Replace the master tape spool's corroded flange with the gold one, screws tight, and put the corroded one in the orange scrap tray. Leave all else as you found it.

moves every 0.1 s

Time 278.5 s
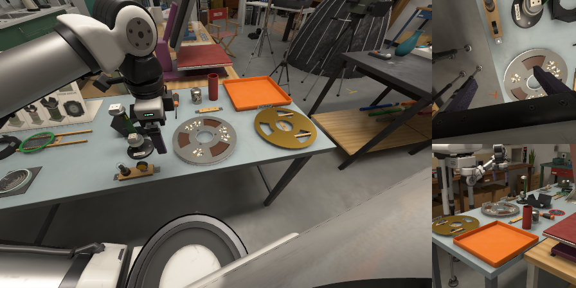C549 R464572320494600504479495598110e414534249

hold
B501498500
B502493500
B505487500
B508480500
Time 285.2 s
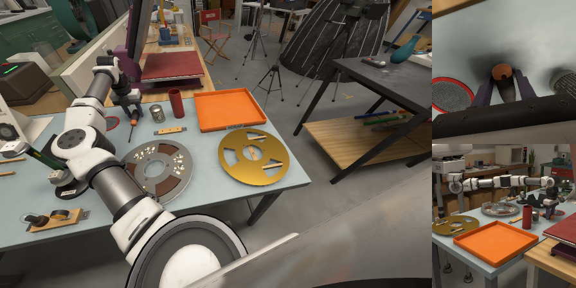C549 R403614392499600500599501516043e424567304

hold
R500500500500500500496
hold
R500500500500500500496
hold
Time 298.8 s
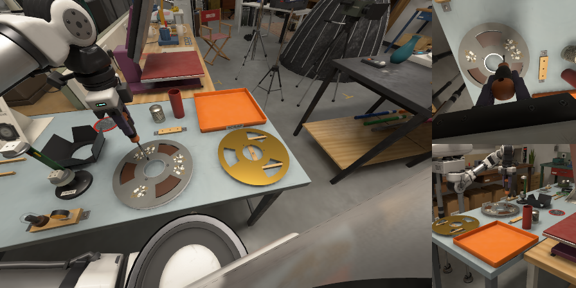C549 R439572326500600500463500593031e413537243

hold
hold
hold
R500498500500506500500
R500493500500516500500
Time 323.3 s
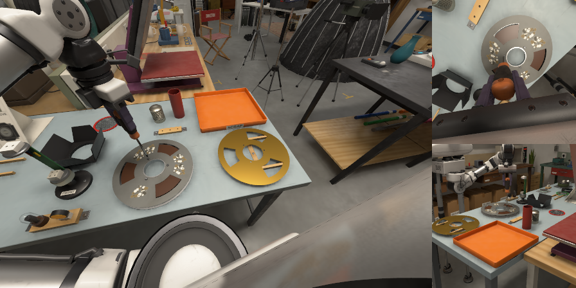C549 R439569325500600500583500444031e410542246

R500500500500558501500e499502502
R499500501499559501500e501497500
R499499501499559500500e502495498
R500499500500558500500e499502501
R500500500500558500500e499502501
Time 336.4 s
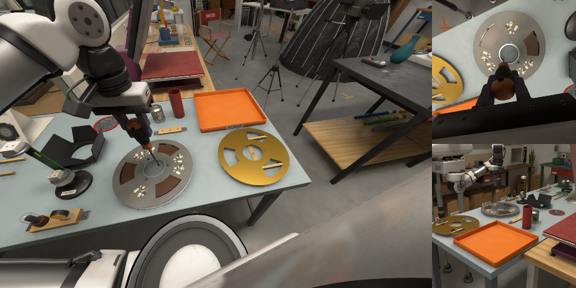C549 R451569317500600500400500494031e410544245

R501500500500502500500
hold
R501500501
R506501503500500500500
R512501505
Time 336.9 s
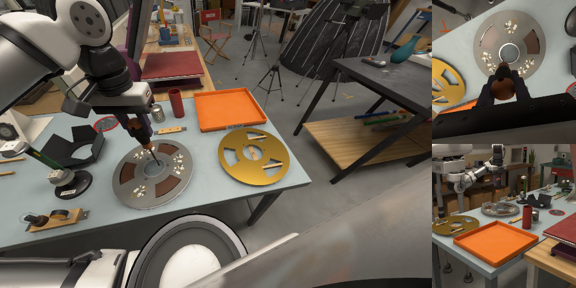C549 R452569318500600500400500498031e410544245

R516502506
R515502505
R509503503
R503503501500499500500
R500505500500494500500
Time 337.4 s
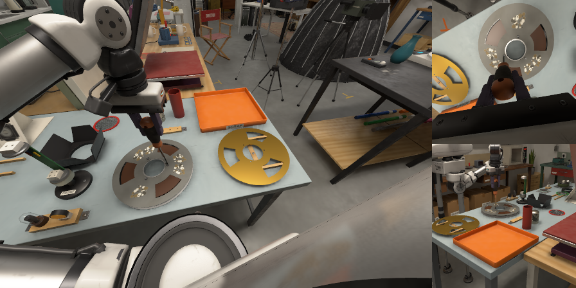C549 R458571320500600500400500498031e410542249

R500507500500485500500e503492491
R499506500500467500500e509481485
R499505500500452499500e509481486
R499504500500444499500e507487490
R500504500500442499500e502497497
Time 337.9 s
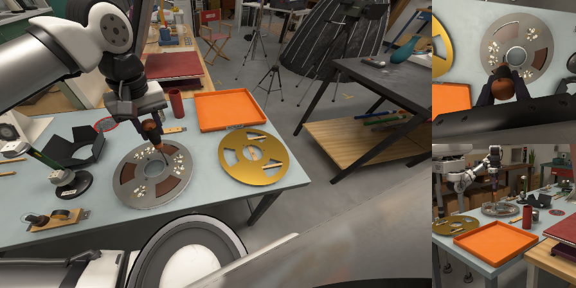C549 R457572320500600500419500441031e414535244

R500504500500441499500e500502499
R500504499500441499500e498504500
R500504499500441499500e497506501
R500504499501441499500e497505500
R500504500501442499500e497506501
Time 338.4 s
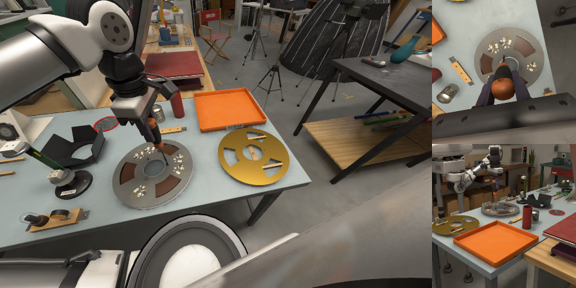C549 R457572319499600500510500400031e414535244

R501504500501442499500e499502499
R501504500501441499500e500500497
R501504500501441499500e500500497
R501504500501441499500e497505500
R501504501501442499500e498504500
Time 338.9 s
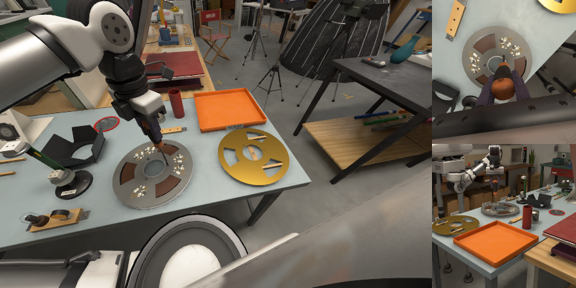C549 R458572319499600499590501457031e414535244

R501504501501442499500e497506501
R501504501501441499500e499503499
R501504501501441499500e500500498
R501504501501441499500e500500498
R501504502501442499500e498504500
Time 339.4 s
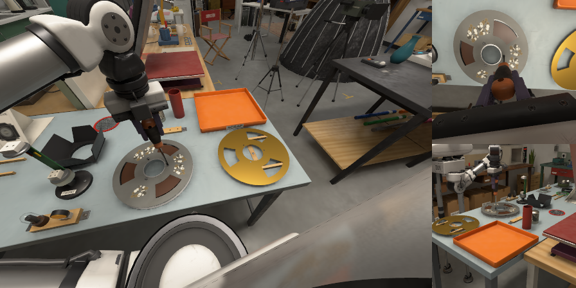C549 R458572319500600499583501555031e414535244

R500504502501442499500e498504501
R500504502501441499500e497506502
R500503502501441500500e499501499
R500503502501441500500e499502500
R500503502501445500500e499502500
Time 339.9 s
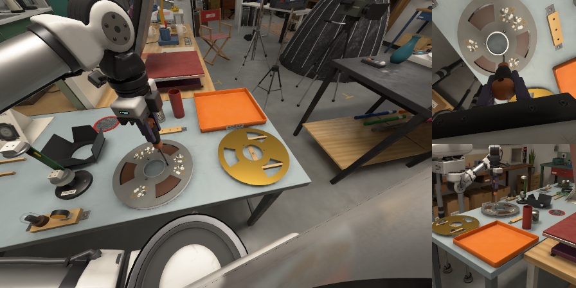C549 R458572319500600499496501600031e414535245

R500503501501464500500
Re499502500
hold
hold
R499497500500507500500
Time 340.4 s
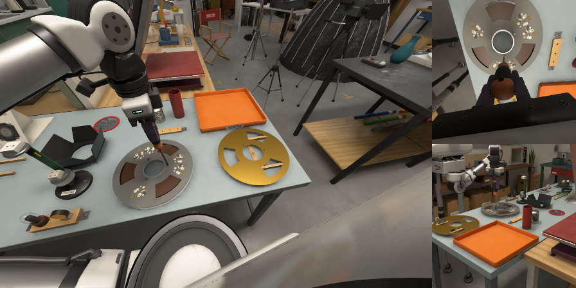C549 R458572320500600500465500594031e413536245

R500493500500516500500
R500493500500533500500
R500496499500548500500e491519514
R499499499500556500500e494515511
R500500499500558501500e498505503
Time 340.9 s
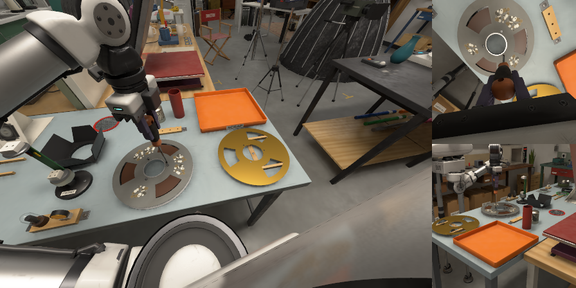C549 R458570319500600500527500596031e410542249

R500500499500558501500e500501500
R499500499500558501500e501498498
R499500500500558500500e501497497
R499500500500558500500e500499498
R499500500500558500500e499503502
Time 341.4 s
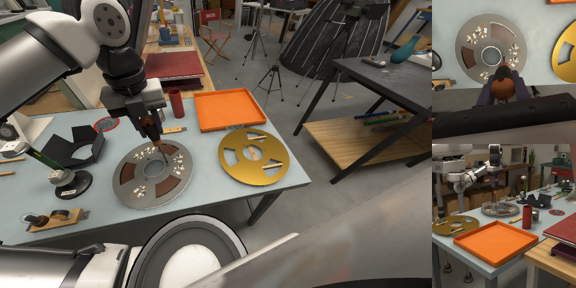C549 R458570319500600500596500527031e410542249

R499500500500558500500e499503501
R499500500500558501500e500501501
R499500500500558501500e501498499
R500500500500558501500e501497498
R499500500499558500500e501498499
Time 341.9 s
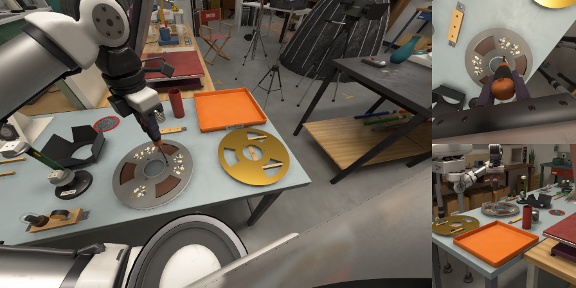C549 R457570319500600500573500432031e410542249

R499500501499558500500e499503503
R500500501500558500500e500501502
R500499501500558500500e500500501
R500499500500558501500e501498500
R500500501500559501500e501497499
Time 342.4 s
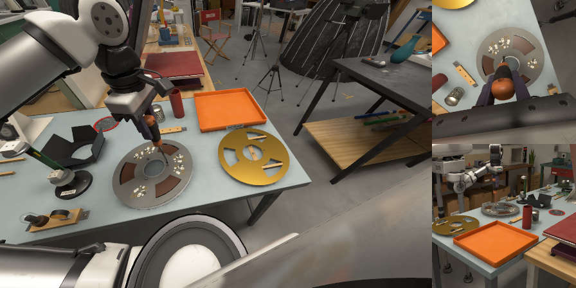C549 R457569319500600500479500402031e410543250

R501501501500559501500e501497499
R501501501500558500500e499502502
R501501501500558500500e499503502
R500500501500558500500e500501501
R501501500500553501500e502496498
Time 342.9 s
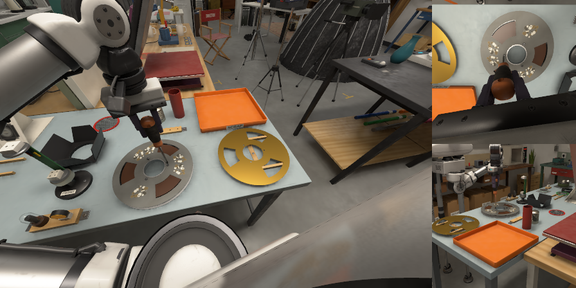C549 R458570320500600500405500468031e410543250

R501504500e503493495
R500508500500499500500e504491491
R499506500500470500500e505489489
R500504500500452499500e509482486
R499503500500443499500e507487490
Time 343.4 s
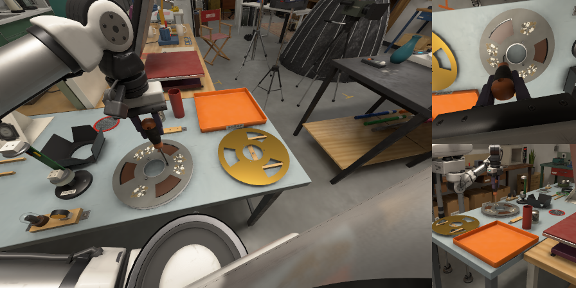C549 R458572320500600500409500458031e413537245

R500502499500441499500e501497496
R500503499500441499500e499503500
R500503499500441499500e501499498
R500503499500441499500e500501498
R500503500500441499500e499501499
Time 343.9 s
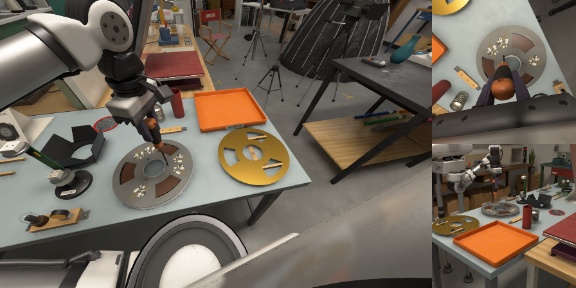C549 R457572319499600500489500401031e414535244

R501503500500441499500e497504500
R501503500501441499500e497505501
R501503499501441499500e497505499
R501503500501441499500e500500496
R501503500501441499500e500501498
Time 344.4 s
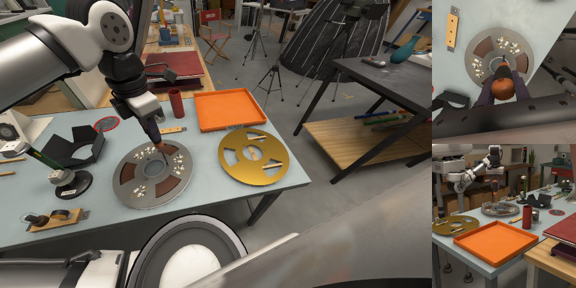C549 R457572319499600499580500440031e414535244

R501503501501441499500e499502499
R501503501501441499500e498503500
R501503501501441499500e497505501
R501503501501441500500e498504500
R501502501501441500500e498504501
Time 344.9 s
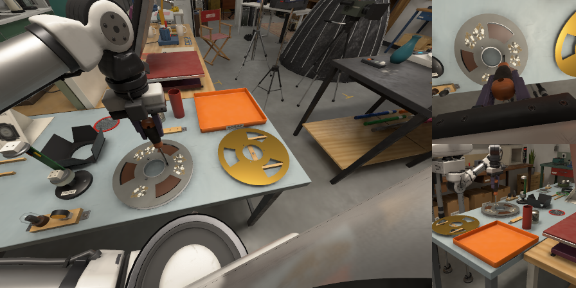C549 R458572319500600499593501537031e414535244

R501502501501441500500e500501499
R501502502501441500500e499501500
R500502502501441500500e499501500
R500501502501442500500e499501500
R500501501501441500500e500500499
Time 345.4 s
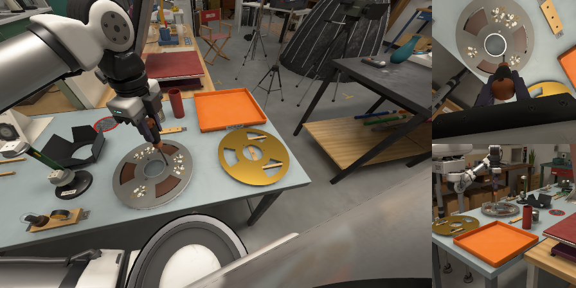C549 R458572319500600499516501599031e414535245

R500501501501445500500e500501500
R500501501501464500500e499502501
R499501501500485500500
hold
hold
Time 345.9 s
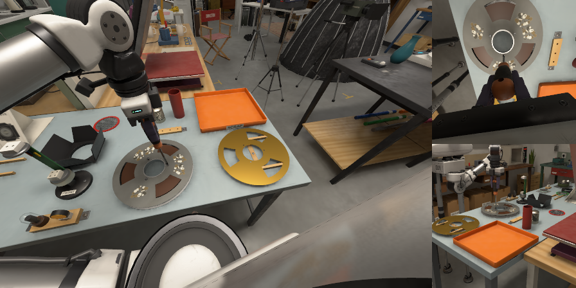C549 R458572320501600500465501594031e413536245

R500496500500506501500
R500493500500516501500
R500493500500533501500
R500497499500548500500e491520515
R500500499500556500500e493517510
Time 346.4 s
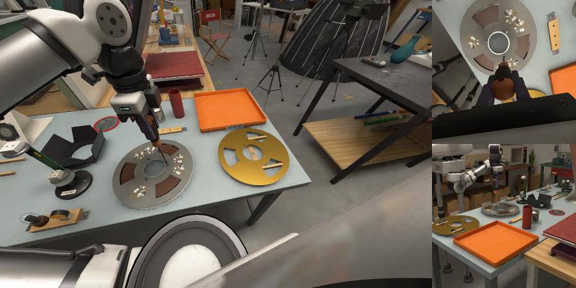C549 R458569320500600500496500600031e411541249

R500500499500558500500e498505502
R500500499500558500500e500501500
R499499499500558500500e500499498
R499500499500558500500e501498498
R499500499500558501500e501498499
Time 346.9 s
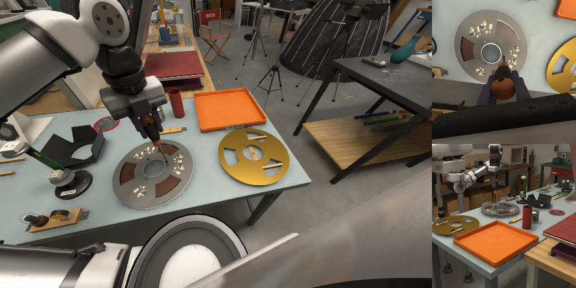C549 R458569319500600500589500546031e411542249

R499500500500558501500e499503502
R499500500500558500500e499503501
R499500500500558500500e500501500
R499500500500558500500e500500499
R499499501500558501500e501497499
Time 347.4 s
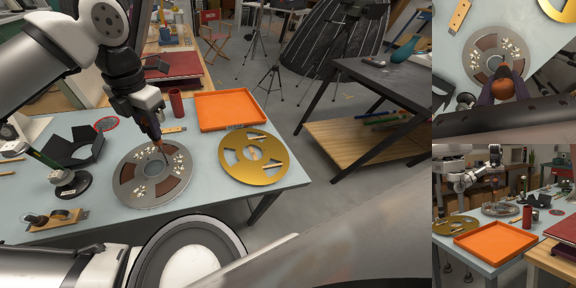C549 R458569319500600500586500448031e410543249

R499500501500558501500e501497499
R500500501500559501500e501497498
R500500501499559500500e500500501
R500499501499558500500e499503503
R500500501500558500500e499502502
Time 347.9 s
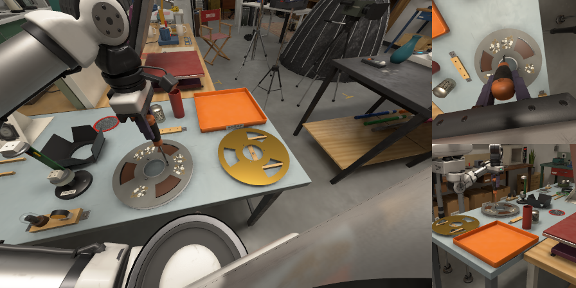C549 R457569319500600500499500400031e410542250

R500500501500558500500e501498499
R500500500500558501500e501498499
R501500500500558501500e499502502
R501501501500558500500e499501502
R501501501500558500500e500500501
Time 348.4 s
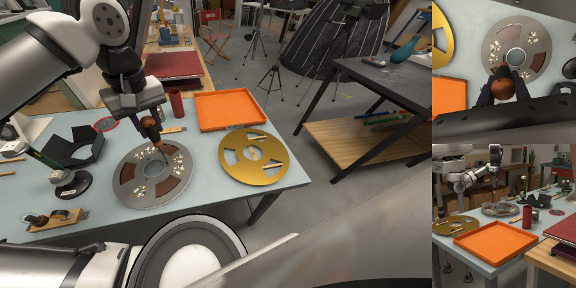C549 R458570320500600500420500440031e410543250

R501501500500553501500e502496498
R500504500500529501500e503494495
R500508500500499500500e504491491
R499507500500470499500e505489489
R500503500500452499500e509482486
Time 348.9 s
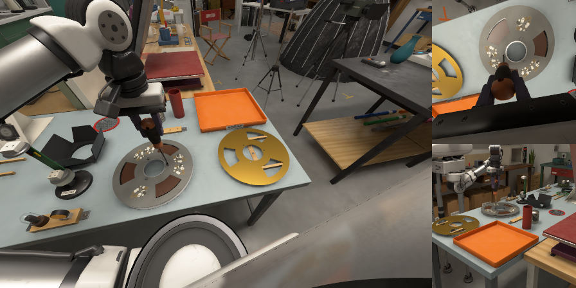C549 R458571320500600501403500476031e412539247

R500503500500443499500e507487490
R500502499500442500500e502497497
R500502499500441499500e499502500
R500502499500441499500e500500498
R500502499500441499500e500500498
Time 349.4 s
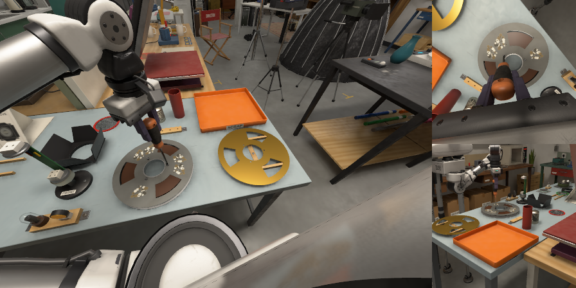C549 R457571320499600500469500405031e414535244

R500502499500441499500e499502499
R500502500500441498500e498503500
R501502500501441498500e497505501
R501502500501441499500e498504500
R502502500501441499500e501499497
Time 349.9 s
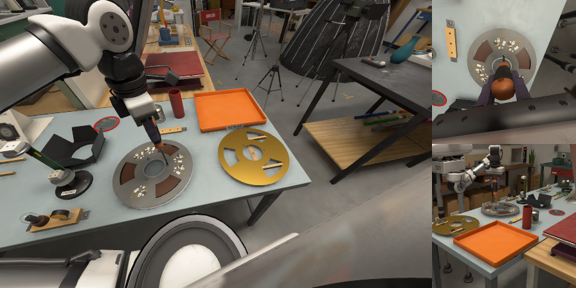C549 R457572319499600499566500425031e414536244

R501502500501441499500e500501498
R501502500501441499500e499502498
R501502501501441499500e498503500
R502502501501441499500e498504501
R502502501501441500500e498503501
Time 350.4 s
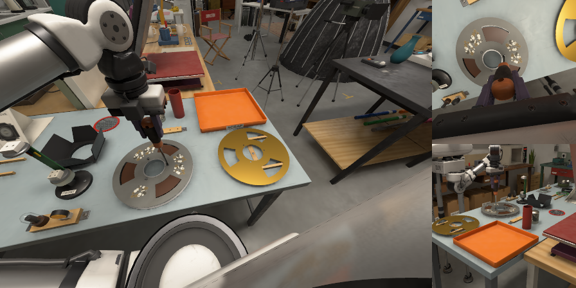C549 R458571319500600499598501517031e414535244

R501502501501442500500e497505501
R501502502501441500500e499501499
R500502502501441500500e499502500
R500502502501441500500e499501499
R500501501501441500500e499501499
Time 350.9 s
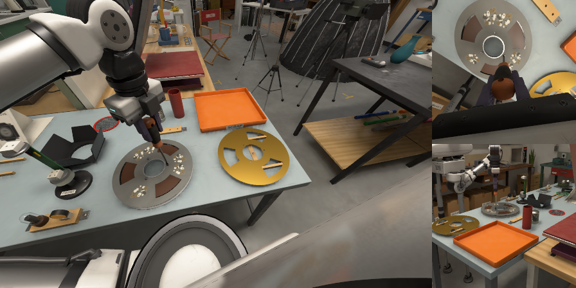C549 R458571319500600499546501589031e414535245

R500501501501441500500e500499498
R500501501501445500500e500501500
R500501501500464500500e499502501
R500501501500485500500
hold
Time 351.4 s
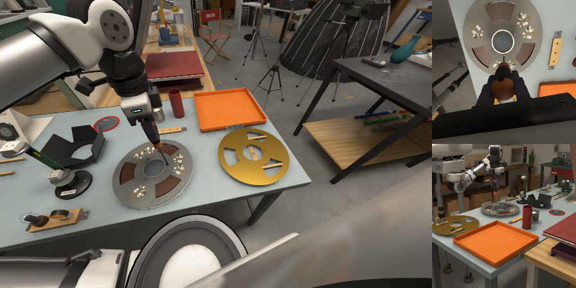C549 R458571319500600500465500594031e414535245

hold
R500496500500507500500
R500492500500516500500
R500493500500533500500
R500497499500548501500e490520514
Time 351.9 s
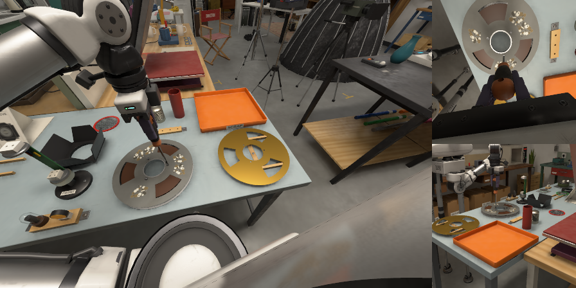C549 R458569319500600500487500599031e412538247

R499500499500556501500e493516510
R499500499500557501500e498505502
R500500499500558500500e500501500
R500500499500558500500e500499498
R499500499500558500500e501498498
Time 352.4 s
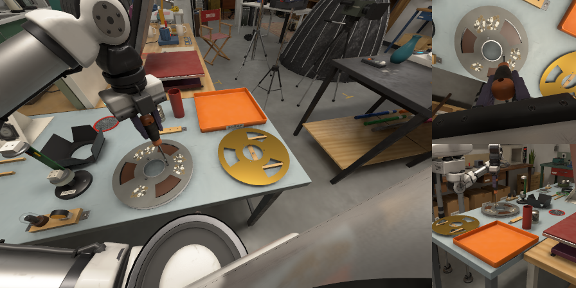C549 R458569319500600500577500563031e410542250

R499500500500558500500e501498498
R499500500500558500500e499503502
R499500500500558501500e499502501
R499499500500558501500e500501501
R499499500500558501500e501498499
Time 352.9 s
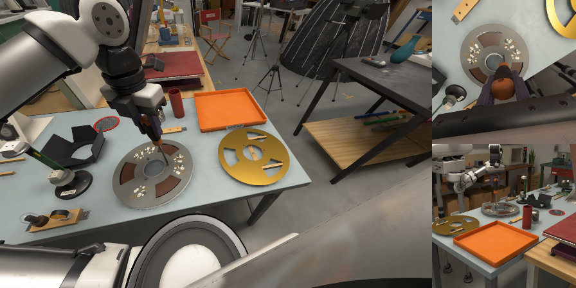C549 R458569319500600500597500477031e410543249

R499500501500559500500e501497498
R499500501500559500500e501498500
R500500500500558500500e501498499
R500500501500558501500e500501501
R500500501500558501500e499502503
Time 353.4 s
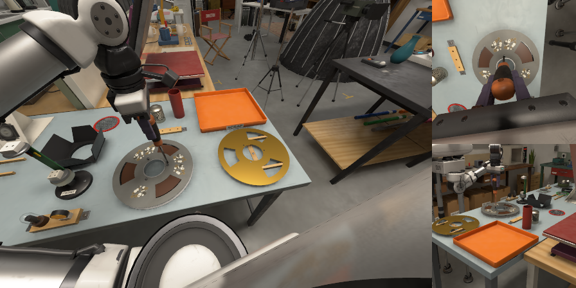C549 R457569319500600500520500402031e410542249

R500500501499558500500e499502503
R500500501499558500500e501497500
R500500501500558501500e501498500
R501500501500558501500e499502502
R501500500500558500500e499502500
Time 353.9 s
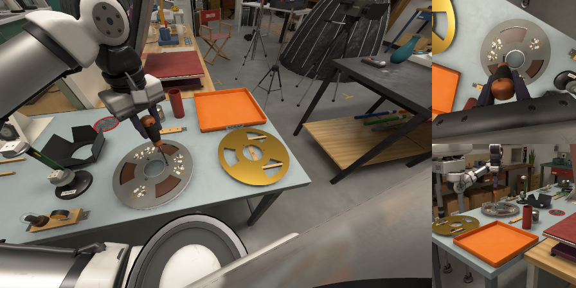C549 R457569320500600500434500425031e410543250

R501500500500558500500e500500500
R501501500500554500500e501497497
R501505500500529501500e502494495
R500508500500499501500e504491491
R499506500500470500500e505489489
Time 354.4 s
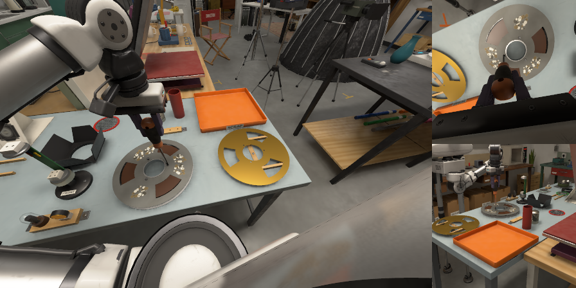C549 R458571320500600500400500492031e411541248

R499503500500452499500e509483486
R499503500500443499500e507486489
R500502499500441499500e504493494
R500502499500441499500e499501499
R500502500500441499500e500500499
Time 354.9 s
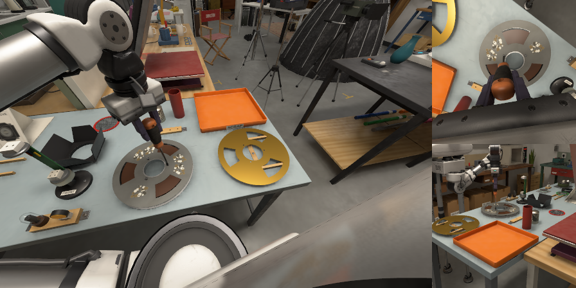C549 R457571320499600500442500419031e414535244

R500502500500441499500e498503500
R500502499500441499500e499503499
R500502499501441499500e498504499
R501502499501441499500e497505500
R501502500501441499500e498503500
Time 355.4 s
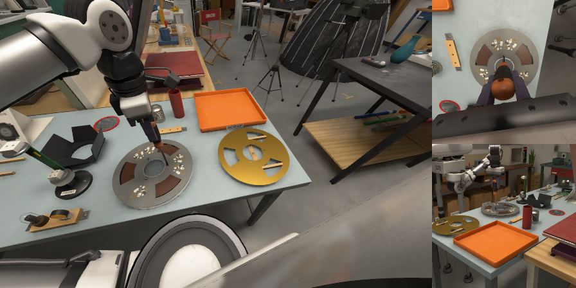C549 R457571319499600500549500413031e414536244

R501502500501442499500e501499497
R501502500501441499500e500501498
R501502500501441499500e499502499
R501502501501441499500e498502500
R501502501501441499500e498503501
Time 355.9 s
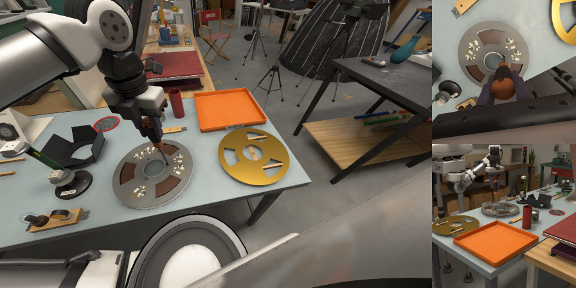C549 R458571319499600499599500486031e414535244

R501502501501441500500e499503501
R501502501501441500500e498504501
R501502502501441500500e499501499
R501502502501441500500e499501500
R500502502501441500500e500500499
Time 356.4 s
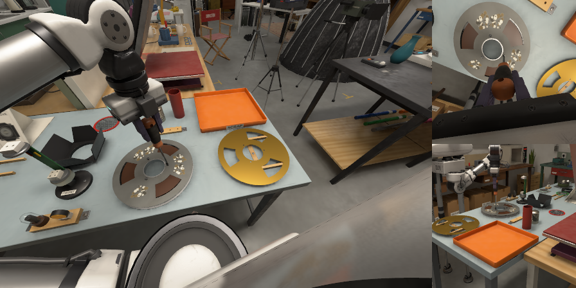C549 R458571319500600499563501578031e414535245

R500501502501441500500e499501500
R500501502501441500500e500500499
R500501501501445500500e500501500
R500501501501464500500e499502500
hold
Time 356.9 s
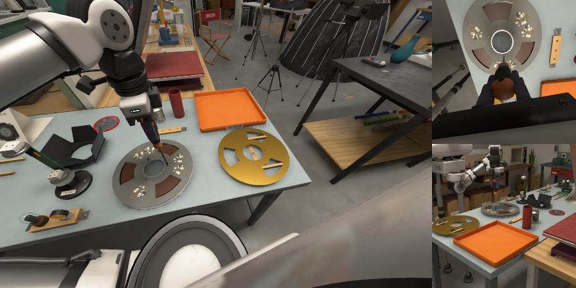C549 R458571319500600500467500594031e414535245

R500501501500497500500
hold
R500500500500501500500
R500496500500507500500
R500492500500516500500
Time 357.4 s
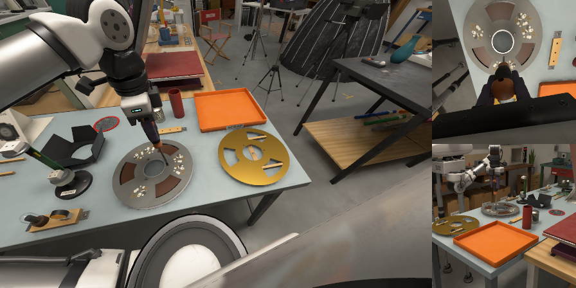C549 R458571320500600500466500594031e414536245

R500493499500533500500
R500497499500548500500e490520513
R499500499500556500500e493516510
R499500499500557501500e498505503
R500500499500558501500e500501500
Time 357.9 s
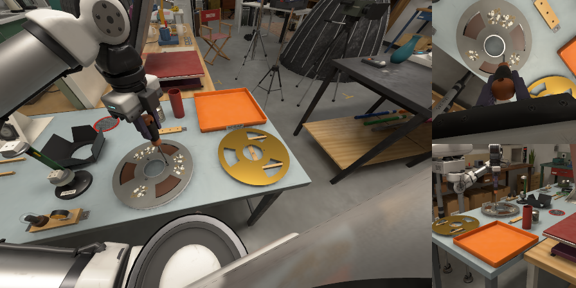C549 R458569319500600500536500593031e410542250

R500500499500558500500e500499498
R499500500500558500500e501498497
R499500500500558500500e500499498
R499500500500558500500e499504502
R499500500500558500500e499502501
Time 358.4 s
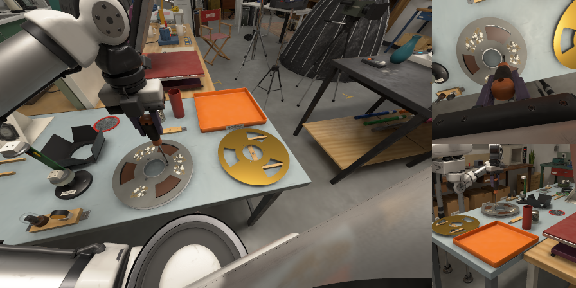C549 R458569319500600500600500507031e410542250

R499500500500558501500e500500500
R499499500500558501500e500499499
R500500500500558500500e501498499
R499500501500558500500e500500499
R499500501500559500500e501497498
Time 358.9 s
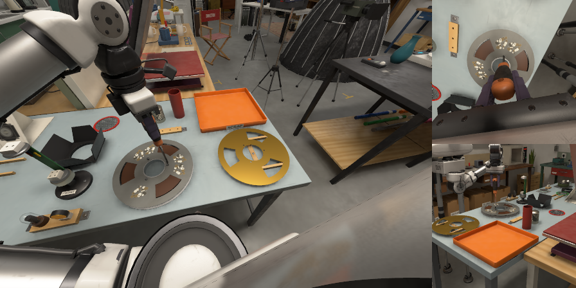C549 R458569319500600500566500425031e410542249

R500499501500559501500e500500501
R500499501500558501500e499502503
R500500501500558500500e499503502
R500500501499558500500e501498499
R501500500500558501500e502497501
